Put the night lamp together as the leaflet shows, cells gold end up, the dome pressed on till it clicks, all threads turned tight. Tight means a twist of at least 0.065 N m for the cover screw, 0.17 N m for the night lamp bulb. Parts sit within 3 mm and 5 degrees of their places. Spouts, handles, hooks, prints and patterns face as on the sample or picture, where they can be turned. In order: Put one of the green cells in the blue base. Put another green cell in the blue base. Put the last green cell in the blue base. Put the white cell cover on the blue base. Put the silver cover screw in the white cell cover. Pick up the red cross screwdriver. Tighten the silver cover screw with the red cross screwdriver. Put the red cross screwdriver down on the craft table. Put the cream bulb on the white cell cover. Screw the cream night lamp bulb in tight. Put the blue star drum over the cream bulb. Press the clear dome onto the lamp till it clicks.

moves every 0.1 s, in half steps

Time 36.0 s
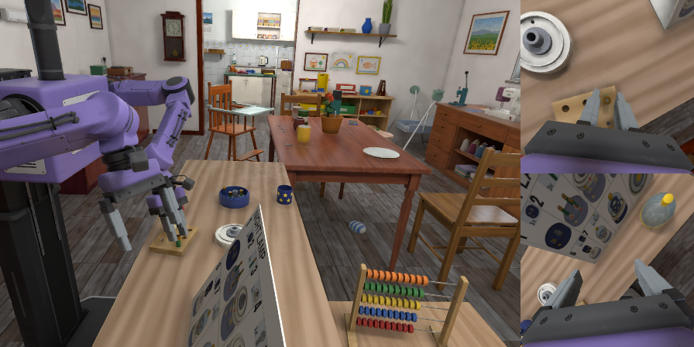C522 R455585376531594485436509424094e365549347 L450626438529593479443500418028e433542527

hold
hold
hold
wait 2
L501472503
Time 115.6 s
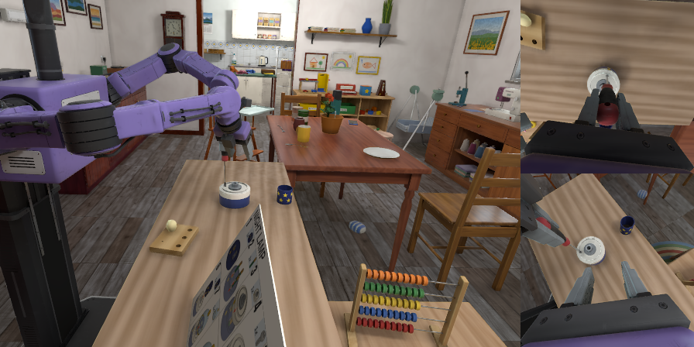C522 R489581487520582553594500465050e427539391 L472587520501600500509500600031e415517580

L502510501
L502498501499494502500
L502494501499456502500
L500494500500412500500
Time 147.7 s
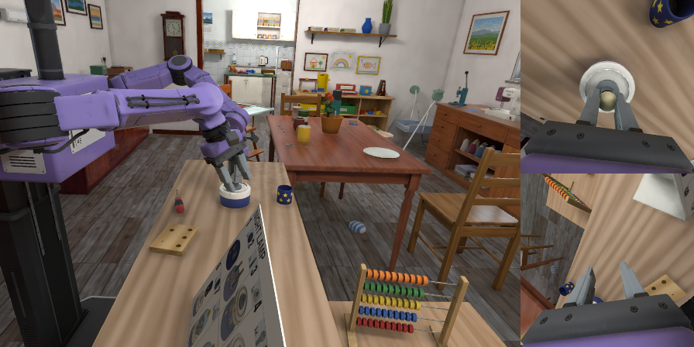C522 R491584437538592506431533435046e413531372 L482616519500600500555500417029e425527570

L500504500500624500500e501500498
L500504500500624500500
L500504500500626500500
L500504500500626500500
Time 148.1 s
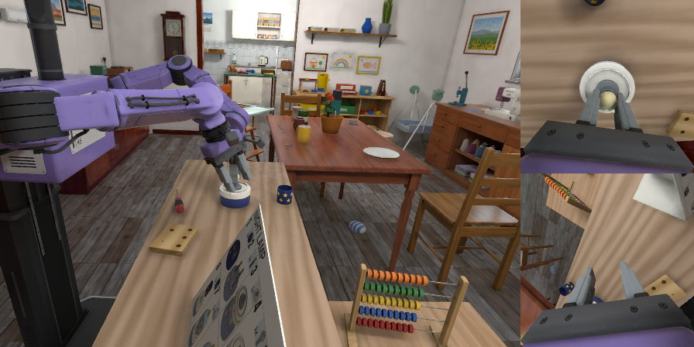C522 R491584437538592506431533435046e413531372 L482616519500600500470500404029e425527570

L500504500500624500500
L500504500500624500500
L500504500500624500500
L500504500500624500500
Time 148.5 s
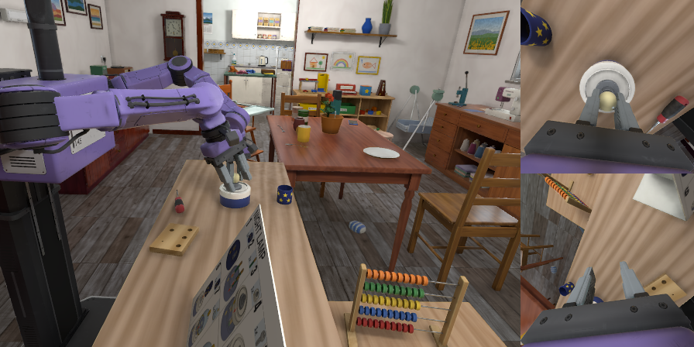C522 R491584437538592506431533435046e413531372 L482616519500600500412500453029e425528571

L500504500500624500500
L500504500500624500500
L500506500500624500500
L500506500500624500500
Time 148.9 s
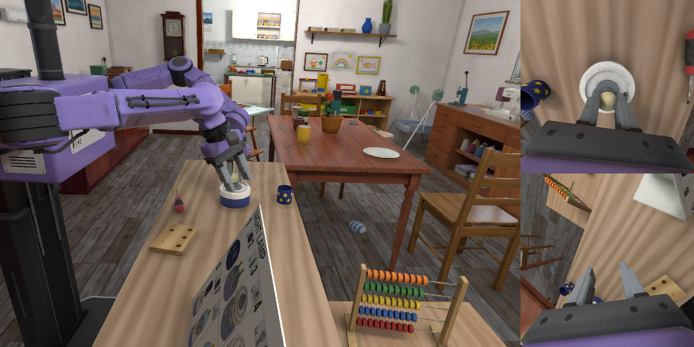C522 R491584437538592506431533435046e413531372 L482616519500600500404500529029e425528571

L500506500500624500500
L500506500500624500500
L500506500500624500500
L500506500500624500500
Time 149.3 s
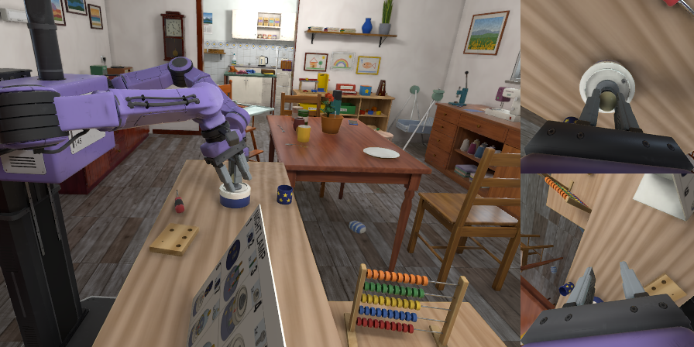C522 R491584437538592506431533435046e413531372 L482616519500600500452500588029e425529571

L500506500500624500500
L500506500500618500500
L500506500500582500500
hold
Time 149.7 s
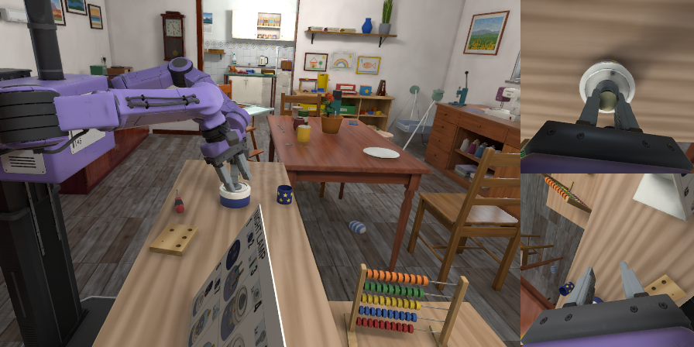C522 R491584437538592506431533435046e413531372 L482616519500600500513500599029e426529571

L499504502500512500500
hold
hold
L500502500500498500512
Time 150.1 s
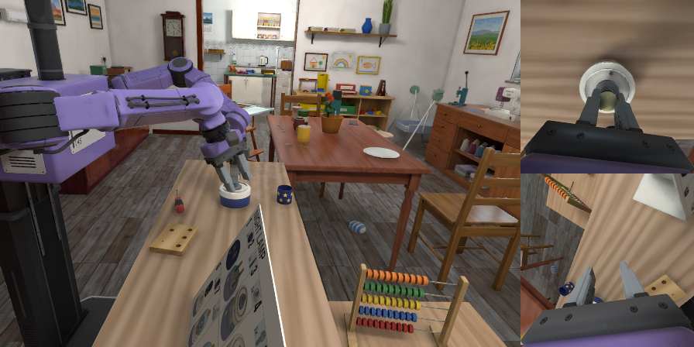C522 R491584437538592506431533435046e413531372 L482616519500600500515500599029e426529571

L498502499500488500500
L500500500500452500500e499492496
L500498500500412500500
L500498500500384500500
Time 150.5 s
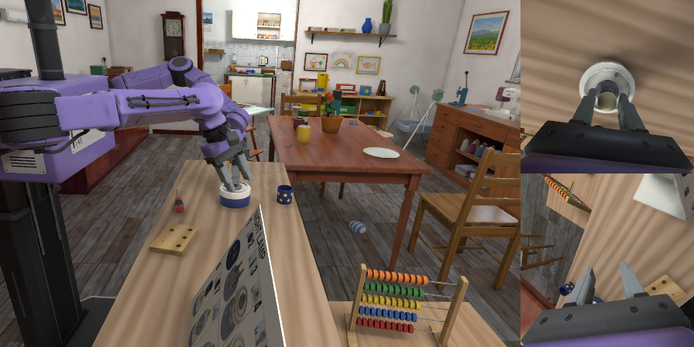C522 R491584437538592506431533435046e413531372 L482616519500600500479500598041e426528571

L498500499500376500500
L499500502500374500500
L499500502500374500500
L500500500500372500500
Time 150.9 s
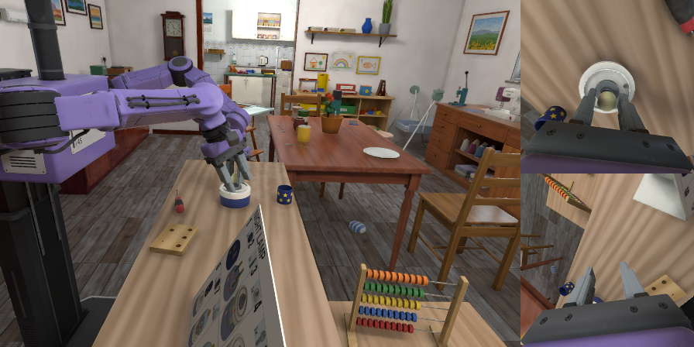C522 R491584437538592506431533435046e413531372 L482616519500600500421500562041e425528571

L501500498500372500500
L501500498500374500500
L500500500500374500500
L500500500500374500500
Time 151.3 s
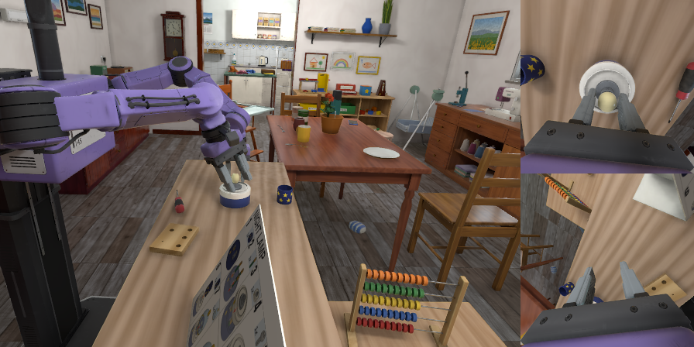C522 R491584437538592506431533435046e413531372 L482616519500600500403500476041e425528571

L499500502500374500500
L500500500500374500500e499492496
L498500499500374500500
L498498499500374500500
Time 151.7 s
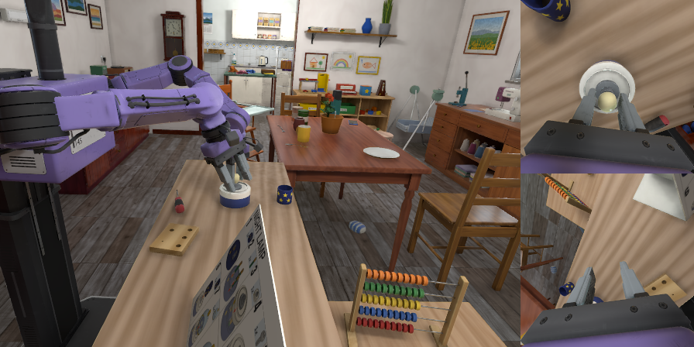C522 R491584437538592506431533435046e413531372 L482616519500600500450500413041e425527570

L500498500500374500500
L500500500500374500500
L500500500500374500500
L500500500500374500500
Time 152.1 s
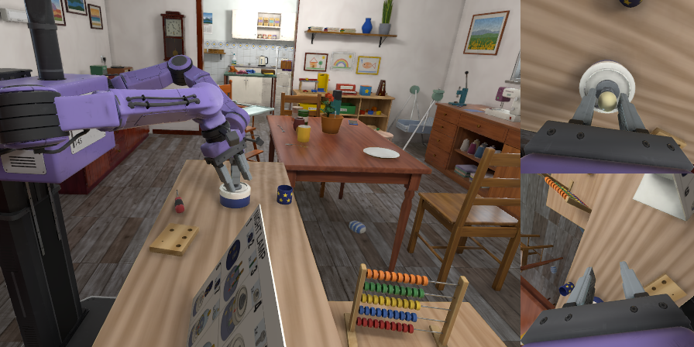C522 R491584437538592506431533435046e413531372 L482616519500600499527499404041e425527570

L500500500500372500500
L500500500500372500500
L500500500500374500500
L500500500500374500500
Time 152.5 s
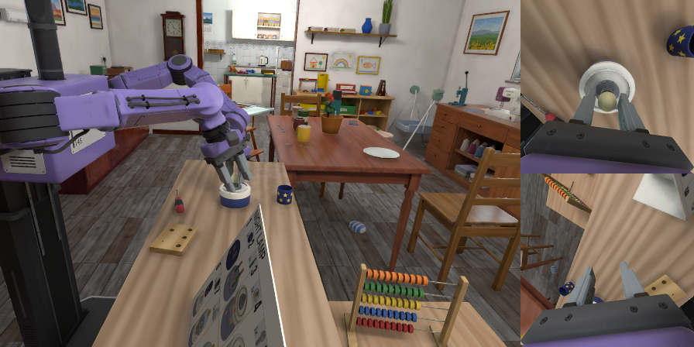C522 R491584437538592506431533435046e413531372 L482616519501600500583499445041e425527570

L500500500500374500500
L500500500499374502500e500492492
L500500500499374502500
L500500500500374500500
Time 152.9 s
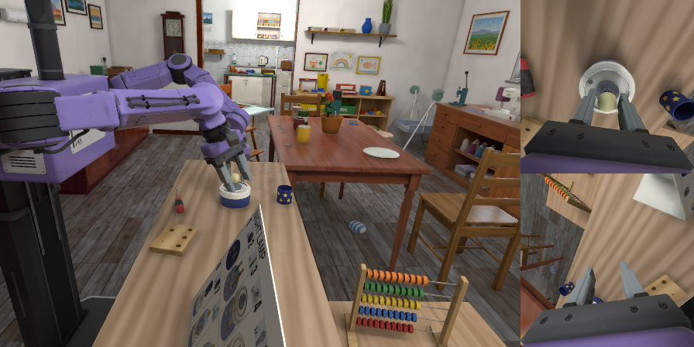C522 R491584437538592506431533435046e413531372 L482616519500600500595500531041e425526569

L498498499500380500500
L499498502500418500500
L499500502500460500500
hold
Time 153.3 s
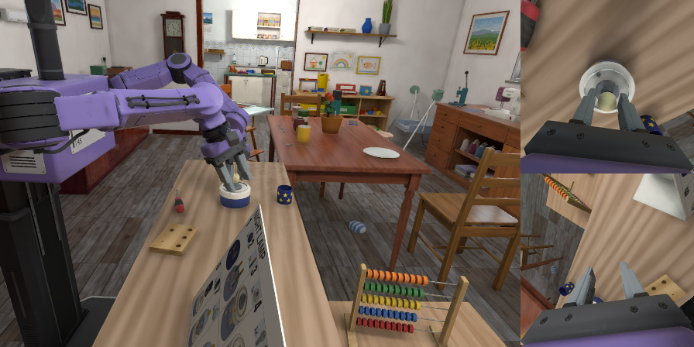C522 R491584437538592506431533435046e413531372 L482616519500600500571500570041e425525569

hold
hold
L500500500500502500460
hold
L500504500500504500500
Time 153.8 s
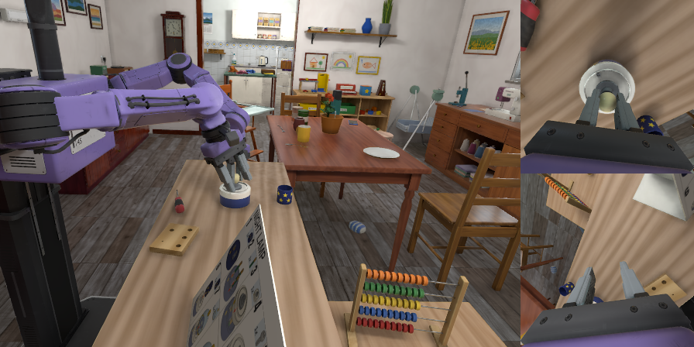C522 R491584437538592506431533435046e413531372 L482616519500600500571500570029e425525569

L500508500500512500500
L500510500500548500500
L500510500500588500500
L500510500500616500500
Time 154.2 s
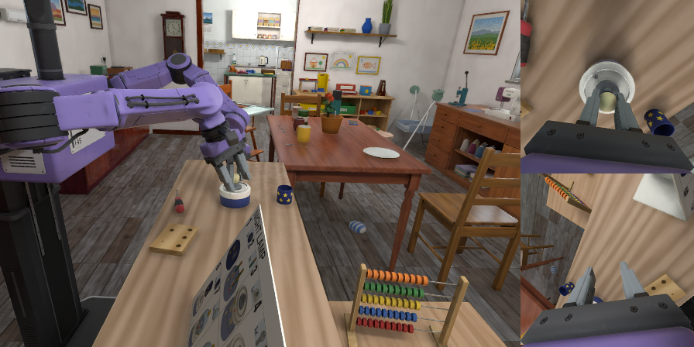C522 R491584437538592506431533435046e413531372 L482616519500600500587500550029e425526569

L500510500500626500500
L500510500500628500500
L500510500500628500500
L498510499500628500500
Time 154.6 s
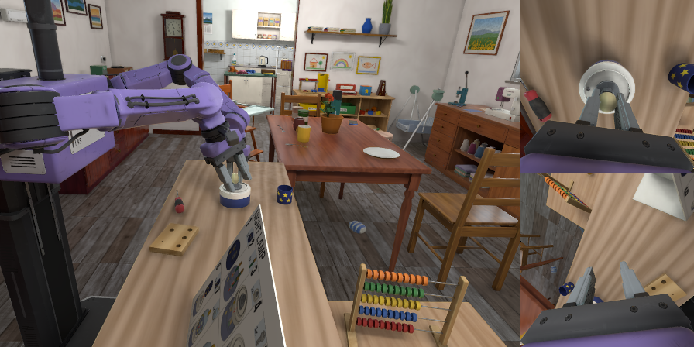C522 R491584437538592506431533435046e413531372 L482617519500600500596500473029e425527570

L498510499500628500500
L498510499500628500500
L498510499500628500500
L498510499500628500500
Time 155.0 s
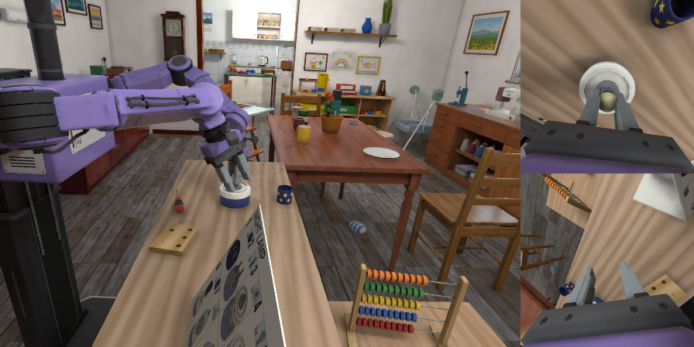C522 R491584437538592506431533435046e413531372 L482617519500600500547500412029e426528570

L498510499500628500500
L498510499500628500500
L498510499500628500500
L498510499500628500500
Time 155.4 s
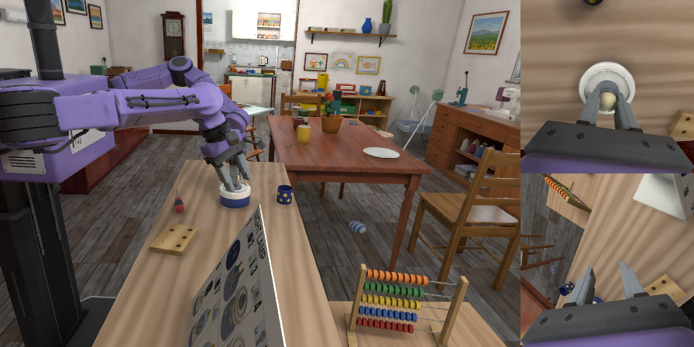C522 R491584437538592506431533435046e413531372 L482617519500600500469500405029e426528571

L497510501500628500500
L497510501500628500500
L497510501500628500500e501500498
L497510501500628500500
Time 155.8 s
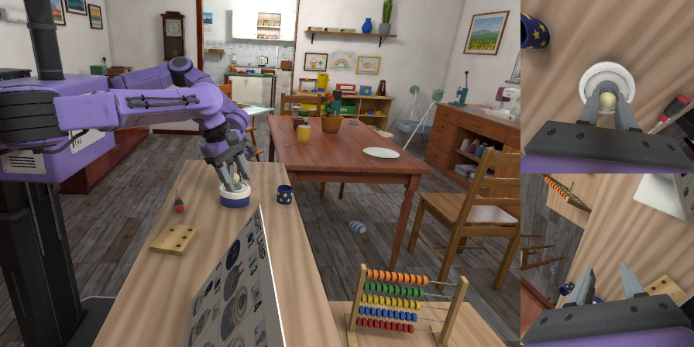C522 R491584437538592506431533435046e413531372 L482617519500600500415500447029e426528571

L499510502500628500500
L499510502500628500500
L499510502500628500500
L499510502500628500500
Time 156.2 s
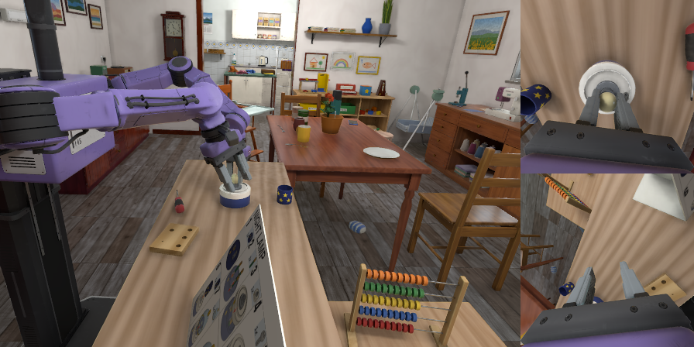C522 R491584437538592506431533435046e413531372 L482617519500600500406500534029e426528571

L499510502500628500500
L499510502500628500500
L499510502500622500500
L500510500500598500500
